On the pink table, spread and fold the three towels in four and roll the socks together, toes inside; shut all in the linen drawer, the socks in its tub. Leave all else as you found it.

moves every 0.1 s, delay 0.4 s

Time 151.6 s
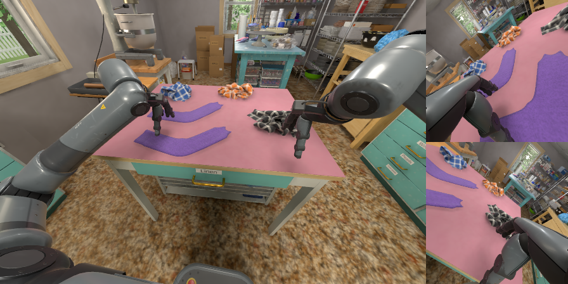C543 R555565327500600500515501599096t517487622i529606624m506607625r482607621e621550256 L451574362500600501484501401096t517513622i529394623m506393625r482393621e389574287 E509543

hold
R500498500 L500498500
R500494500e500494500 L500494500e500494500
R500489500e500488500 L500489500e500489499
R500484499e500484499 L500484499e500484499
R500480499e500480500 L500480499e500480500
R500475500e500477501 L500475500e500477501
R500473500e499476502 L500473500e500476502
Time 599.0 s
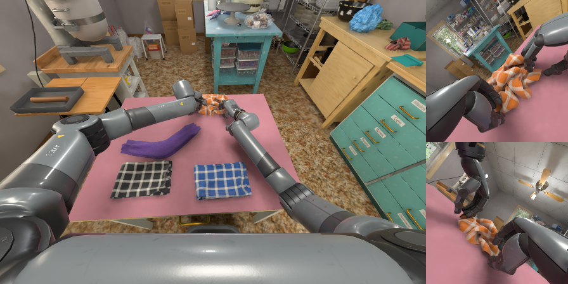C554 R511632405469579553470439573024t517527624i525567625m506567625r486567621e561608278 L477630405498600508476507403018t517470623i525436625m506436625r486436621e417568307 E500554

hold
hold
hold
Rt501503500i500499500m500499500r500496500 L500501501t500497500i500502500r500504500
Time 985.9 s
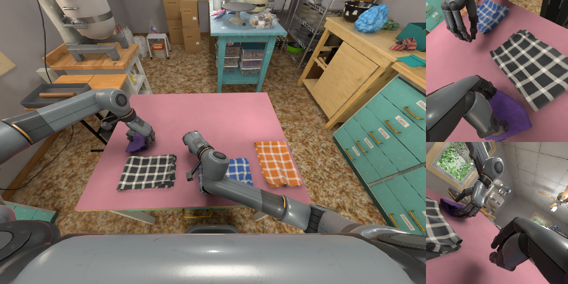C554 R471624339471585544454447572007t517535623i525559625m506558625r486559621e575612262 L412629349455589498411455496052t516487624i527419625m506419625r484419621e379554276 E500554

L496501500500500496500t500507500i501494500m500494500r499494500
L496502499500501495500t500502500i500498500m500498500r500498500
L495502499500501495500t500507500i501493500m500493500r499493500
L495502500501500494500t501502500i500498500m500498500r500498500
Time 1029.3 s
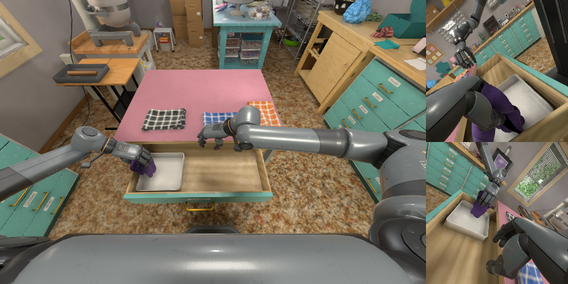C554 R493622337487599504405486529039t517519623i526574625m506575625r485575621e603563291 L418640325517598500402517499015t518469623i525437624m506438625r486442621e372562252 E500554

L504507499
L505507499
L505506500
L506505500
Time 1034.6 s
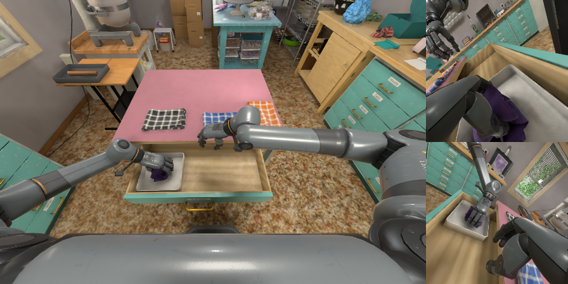C554 R493622337487599504405486529039t517519623i526574625m506575625r485575621e603563291 L435661325511599500401511500056t517490624i527417625m506417625r484416621e377575258 E500554

hold
L499500500
hold
hold
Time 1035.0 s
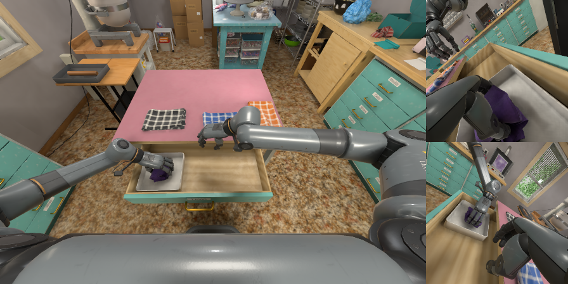C554 R493622337487599504405486529039t517519623i526574625m506575625r485575621e603563291 L434660325510600500400510500067t517495624i527411625m506411625r484412621e377574258 E500554

hold
hold
Lt500503500i500498500m500498500r500498500
L499500500i500497500m500497500r500497500
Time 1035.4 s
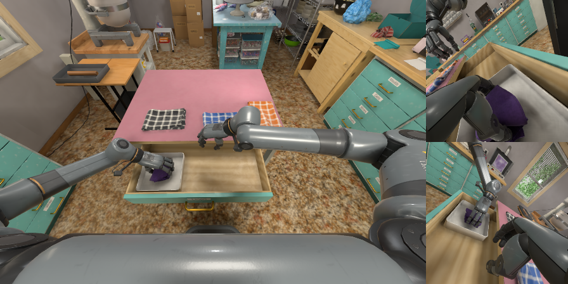C554 R493622337487599504405486529039t517519623i526574625m506575625r485575621e603563291 L434660325509600500400509500074t517498624i528408625m506408625r483408621e377574258 E500554

L498500500500500501500t500505500i500496500m500496500r500495500
L497499500t500502500r500497500
L498499500500500501500t500504500i500496500m500495500r500496500
L498500500500500501500m500497500
L498500500500500501500t501505500i500496501m500495500r500495500
L498500500500500502500i500497500m500497500r500497500
Lt500504499i500496500m500495500r500495500
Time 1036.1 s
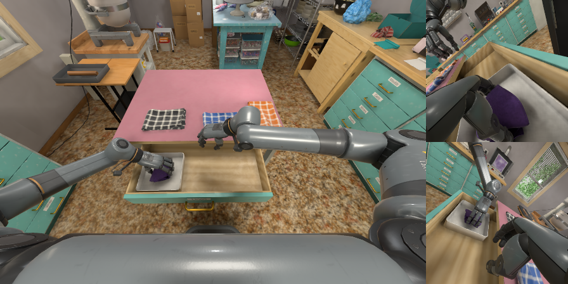C554 R493622337487599504405486529039t517519623i526574625m506575625r485575621e603563291 L433660325508600500400508500083t516503624i528404625m506404625r483403621e377574258 E500554

L499499500r500497500
L499498500t500504499i500496499m500496500r500496500
L499496500
L498494500
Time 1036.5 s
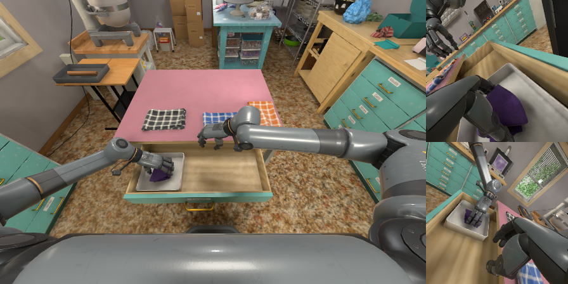C554 R493622337487599504405486529039t517519623i526574625m506575625r485575621e603563291 L432660325506600500400506500093t517508623i529399625m506398625r483399621e377573259 E500554

L498493500
L498491500
L498488500
L497485500
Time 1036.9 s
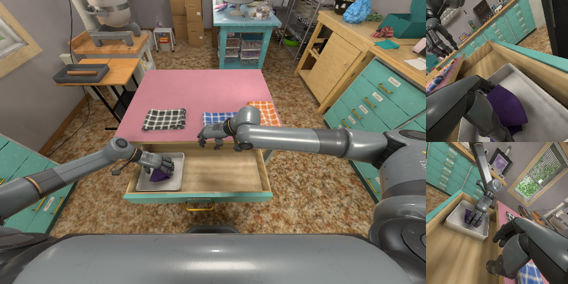C554 R493622337487599504405486529039t517519623i526574625m506575625r485575621e603563291 L432659325506600500400506500096t517512622i529394624m506394625r482394621e376572258 E500554

L496482501
L495480502
L494478504t500499501i500501501m500501500r500501500
L493477505
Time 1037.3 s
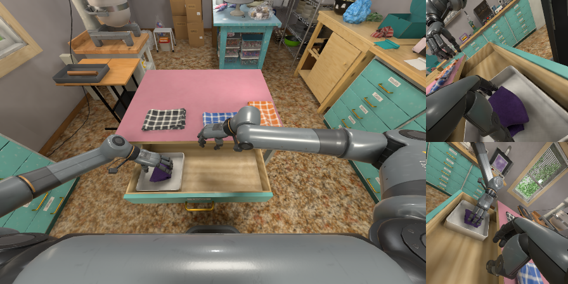C554 R493622337487599504405486529039t517519623i526574625m506575625r485575621e603563291 L431654325506600500400506500096t517513622i529394624m506394625r482394621e375568257 E500554

L492476506t500497501i500502501m500502500r500502500
L491476508i500502501m500503500r500503500
L489476510t500496502i500504501m500502500r500501500
L488476512m500504500r500504500
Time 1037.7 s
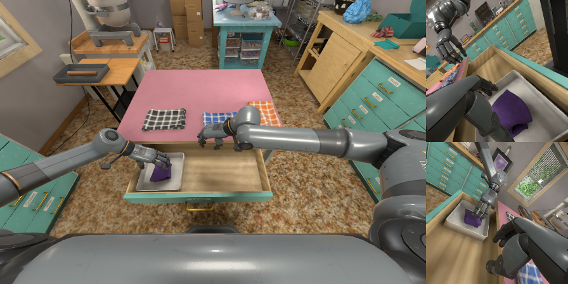C554 R493622337487599504405486529039t517519623i526574625m506575625r485575621e603563291 L428645326506600500400506500096t517512622i529396624m506394625r482394621e373563257 E500554

L488478513t500492502i500503501m500500499r500505500
L488480514t500499501i500501500m500501500r500501500
L488482514t500498500i500504500m500505500r500504500
L490486511i500502499
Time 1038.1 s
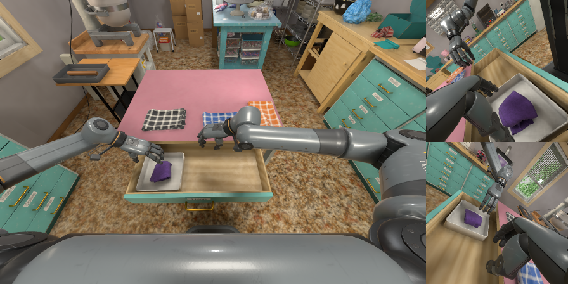C554 R493622337487599504405486529039t517519623i526574625m506575625r485575621e603563291 L424634330506600500400506500094t517509623i529399625m506397625r482397621e372558257 E500554

L493490509t500498499i500498498
L497495505i500496498m500502500
Li500496498
Lt500496501i501494499
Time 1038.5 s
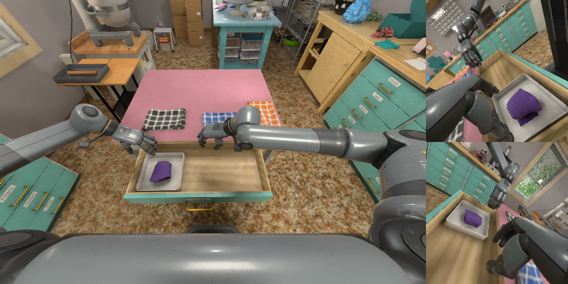C554 R493622337487599504405486529039t517519623i526574625m506575625r485575621e603563291 L419626336506600500400506500084t517504624i528405627m506401625r483402621e372556260 E500554

Lt500491501i500497499m500503500
Lt500501500i501495498m500500499 B501500500
Li500500499m500499500 B509500500
Li500501499 B524500500
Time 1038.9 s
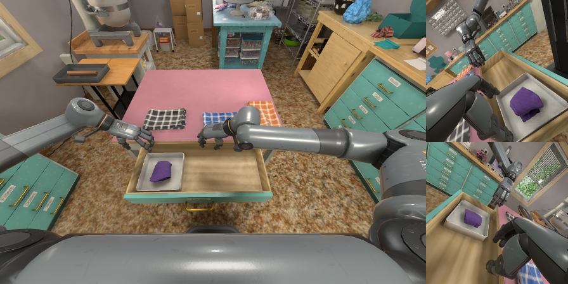C554 R493622337487599504405486529039t517519623i526574625m506575625r485575621e603563291 L417624338506600500400506500081t517502623i528406627m506404625r483404621e372556260 E500554

R500501503 B538500500
Li500501500 B547500500
L500502504 B548500500
B542500500
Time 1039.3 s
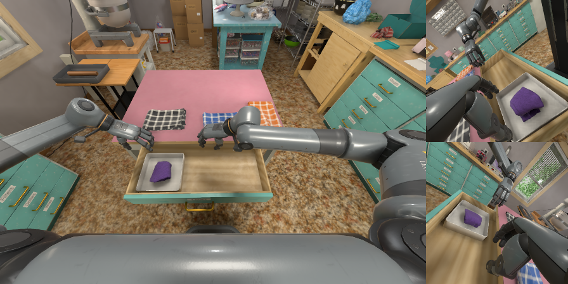C554 R493621337487599505405486529039t517519623i526574625m506575625r485575621e603563295 L417623338506600500400506500082t517501624i528402625m506404624r483404621e372556264 E500554

B530500500
B514500500
hold
hold
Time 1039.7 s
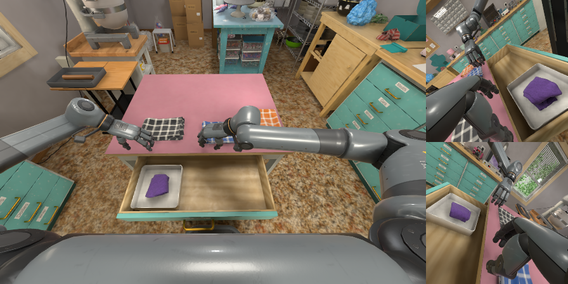C555 R493622336487599504405486529039t517519623i526574625m506575625r485575621e603563291 L417624337506600499400506500082t517502624i528404625m506404625r483404621e373556261 E500554

hold
hold
hold
hold
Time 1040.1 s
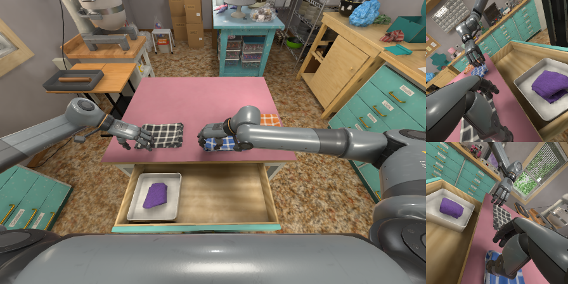C554 R493622337487599504405486529039t517519623i526574625m506575625r485575621e603563291 L417624338506600500400506500082t517502624i528404625m506404625r483404621e373556260 E500554

hold
R498500503500499499500
R496500510500497498500
R494501516499495497500
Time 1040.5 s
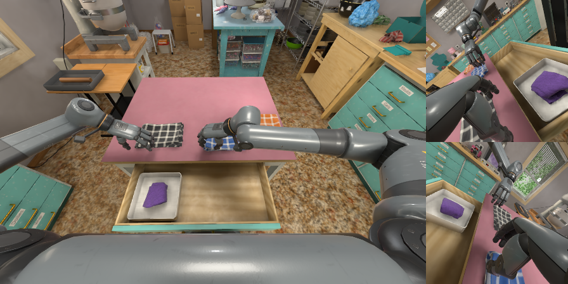C555 R493622336487599504405486529039t517519623i526574625m506575625r485575621e603563291 L417624338506600500400506500082t517502624i528404625m506404625r483404621e373556260 E500554

R492502519499494496500i500499500r500499500
R491503522499493496500t500501500m500499500
R491504524499493495500t500502500
R491505525499494495500t500504500i500498500r500499500
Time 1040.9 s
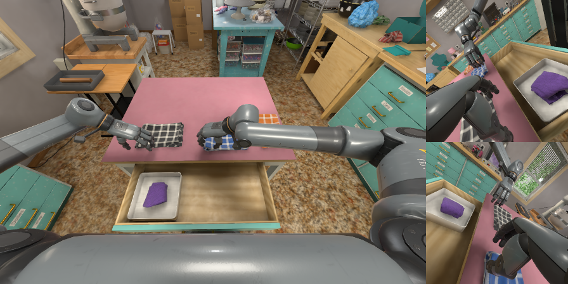C554 R492622340488599504404488526039t517519623i526574625m506575625r485575621e599562295 L417624338506600500400506500082t517502624i528404625m506404625r483404621e372556261 E500554

R492507524499494495500t500501500i500499500m500499500
R494509519500495496500
R496511515500497496500
R498510510500498497500
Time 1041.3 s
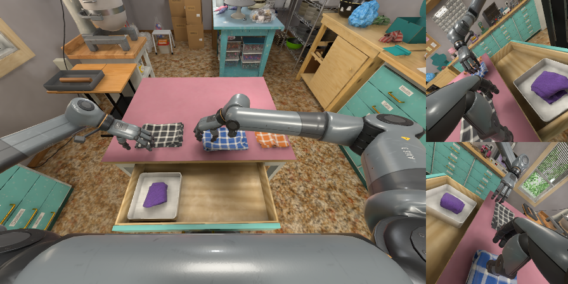C554 R488624350495600501401495516037t517520623i526573625m506574625r485574621e589560303 L417624338506600500400506500082t517502624i528404625m506404625r483404621e372556261 E500554

R498508506
R500504503
R500501501
hold
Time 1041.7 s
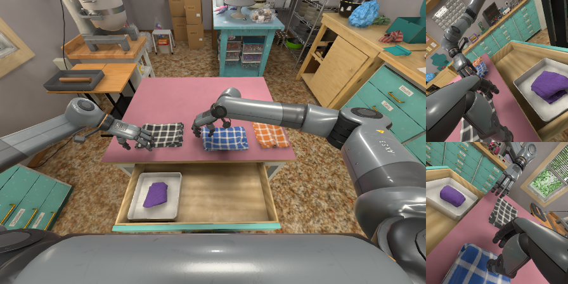C554 R486628358502600500400502510036t517521623i526572625m506573625r485573621e580562307 L417624338506600500400506500082t517502624i528404625m506404625r483404621e373556260 E500554

R500500500500500499500
hold
hold
R500502500
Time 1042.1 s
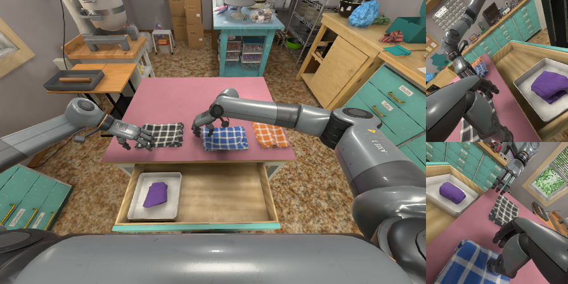C554 R485630359502600500400502509036t517521623i526572625m506573625r485573621e579562307 L417624338506600500400506500082t517502624i528404625m506404625r483404621e372556260 E500554

R501504500
R501504501
R500504501
R499504500
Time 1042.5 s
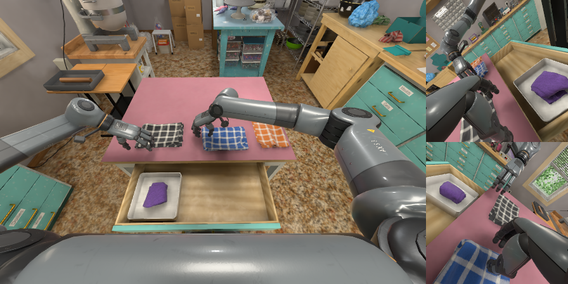C554 R486630359503600500400503509036t517521623i526572625m506573625r485573621e579562308 L417624338506600500400506500082t517502624i528404625m506404625r483404621e373556260 E500554

R500504500
hold
R500501500
hold
